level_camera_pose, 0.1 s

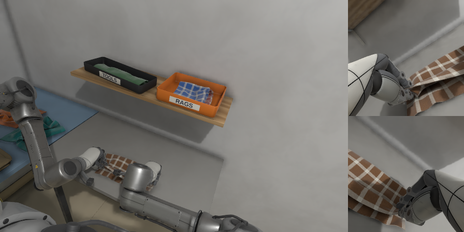R -14 716 526, 4 99 10, 38 -11 92, 0, tips 17 41 134, 28 51 135, 6 51 136, -11 52 132. L -227 716 595, 16 91 38, -26 40 -88, 0, tips 17 -43 135, 27 -52 135, 7 -53 136, -12 -51 132. Base. Camera 752, 7 57 82, 99 -13 0
R496679382504599510538489592000t500500500i500500500m500500500r500500500 L443679399516591538474540412000t500500500i500500500m500500500r500500500 B500500500

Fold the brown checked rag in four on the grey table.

R497678382504599510538489592000t502520493i494489495m500494497 L443678399t503475490i494512494m498509495
